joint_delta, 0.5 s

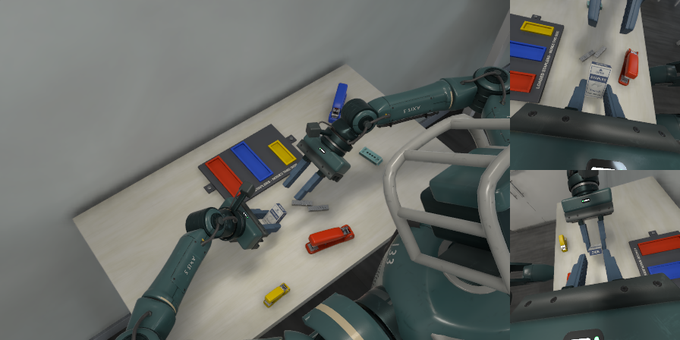R joints 85 42 -88 113 -73 42 -27, 410 21 144, 1 78 -62, 100 -1 1, 30. L joints 86 56 -101 112 -57 43 -58, 411 88 71, -3 -75 -66, -100 5 -1, 31. Torso joints 256. Base. Camera -68 467 1124, 47 -34 -81, -59 -81 -1

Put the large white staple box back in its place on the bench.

R657422403562425655768526 L567500480472390650242499 B500500500
